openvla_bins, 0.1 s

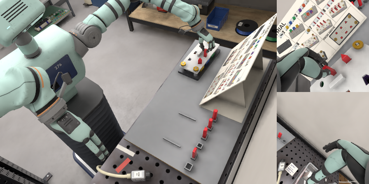R -117 127 525, 17 61 77, 75 43 -51, 81, tips 13 -10 103, 18 89 104, 3 89 105. L 341 -214 1066, 20 61 76, -77 -39 51, 10, tips 13 -28 105, 18 -50 105, 3 -51 106. Base. Camera 866, -18 -61 -78

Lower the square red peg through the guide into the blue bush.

128 128 128 128 128 128 255 128 128 128 128 128 128 128 128 128 129 130 130 128 128 128 0 128 128 128 128 128 128 128 128 128 128 128 128
